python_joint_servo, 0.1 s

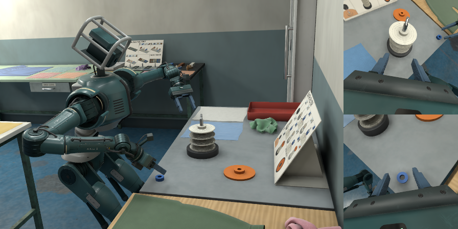R joints 109 99 -123 130 97 -39 -27, 375 -284 53, 45 54 -71, 76 -65 0, 62. L joints 94 65 -82 135 83 -55 24, 411 115 182, 45 -55 -70, -77 -63 0, 62. Torso joints 280. Base. Camera 823 -1546 712, -27 91 -31, 96 27 -6
right.servo_j([1.896, 1.735, -2.151, 2.270, 1.697, -0.679, -0.480])
right.gripper.move(0.062)
left.servo_j([1.632, 1.139, -1.423, 2.350, 1.441, -0.954, 0.414])
left.gripper.move(0.062)
torso.move(0.280)
base.move(0.000, 0.000, 0.000)

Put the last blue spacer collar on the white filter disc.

right.servo_j([1.892, 1.732, -2.156, 2.268, 1.695, -0.673, -0.481])
